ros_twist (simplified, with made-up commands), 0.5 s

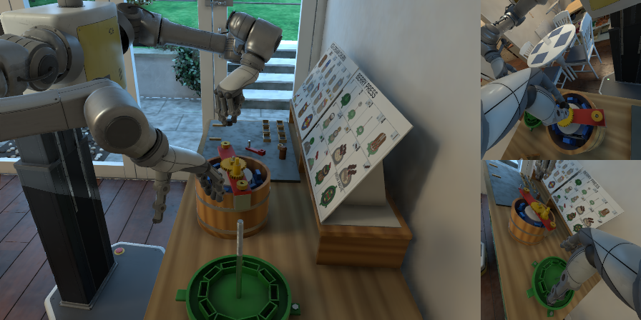R 461 -409 1056, 0 0 -100, 68 73 0, 104, tips 9 -10 133, 25 112 135, 6 113 135, -11 113 131. L 489 -64 1086, 0 1 -100, 63 77 0, 5, tips 16 -35 134, 17 -65 136, 7 -49 68, -11 -47 60. Base. Camera 637 -931 1463, -11 86 -50, 99 14 2

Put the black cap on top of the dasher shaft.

right_twist: {linear: {x: 0.000, y: 0.000, z: 0.000}, angular: {x: 0.00, y: 0.00, z: 0.00}}
right_gripper: {position: 0.104}
right_thumb: {thumb_x: 0.000, thumb_y: 0.000, thumb_z: 0.000}
right_index: {index_x: 0.000, index_y: 0.000, index_z: 0.000}
right_middle: {middle_x: 0.000, middle_y: 0.000, middle_z: 0.000}
right_ring: {ring_x: 0.000, ring_y: 0.000, ring_z: 0.000}
left_twist: {linear: {x: 0.037, y: -0.093, z: -0.050}, angular: {x: 0.00, y: 0.00, z: 0.00}}
left_gripper: {position: 0.000}
left_thumb: {thumb_x: 0.000, thumb_y: 0.000, thumb_z: 0.000}
left_index: {index_x: 0.000, index_y: 0.000, index_z: 0.000}
left_middle: {middle_x: 0.000, middle_y: 0.000, middle_z: 0.000}
left_ring: {ring_x: 0.000, ring_y: 0.000, ring_z: 0.000}
cmd_vel: {linear: {x: 0.000, y: 0.000}, angular: {z: 0.000}}
